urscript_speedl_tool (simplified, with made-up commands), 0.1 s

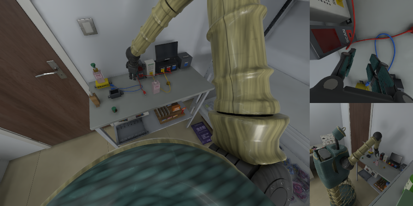R -171 519 689, -18 92 34, -19 31 -93, 42. Base. Head -20 52. Camera 613, 0 79 62, 100 0 0

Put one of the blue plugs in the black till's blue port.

speedl(in_tool([-0.231, 0.100, 0.028, -0.61, 0.27, -0.68]), a=5)
rq_move(159)
set_base([0.000, 0.000, 0.00])
set_head([0.00, 0.00])
